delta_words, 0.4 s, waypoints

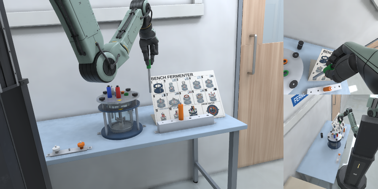R 28 71 953, 1 100 0, 32 0 95, 12, tips 20 41 148, 31 72 150, 8 71 150, -13 52 67. Base. Camera 439, -2 24 97, 100 8 0

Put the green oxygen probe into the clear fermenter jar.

R left 130 up 23 tipleft 1 close 12t502520493i498489496m500490496r500500500
